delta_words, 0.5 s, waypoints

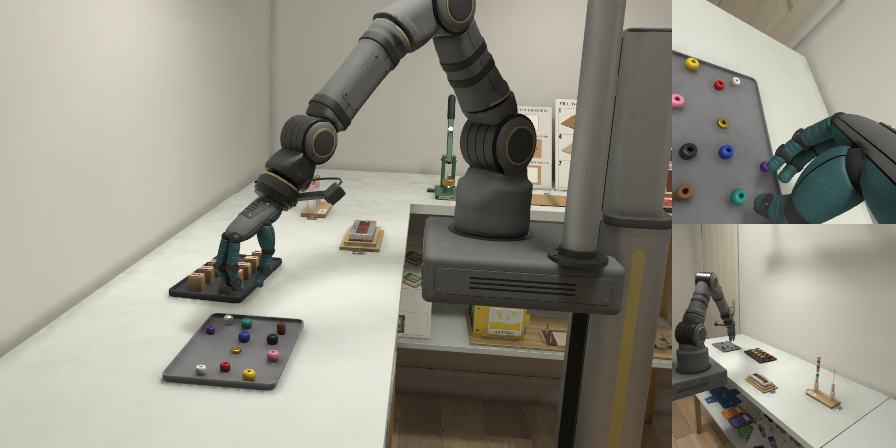R -111 303 931, 0 100 0, -80 0 -60, 20, tips 13 23 104, 20 56 105, 5 56 105. Base. Camera 1174, 1 23 97, 100 -3 0

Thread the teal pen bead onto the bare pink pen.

R left 1 down 54 tipaway 0 open 1t500500500i500500500m500500500 B500500500
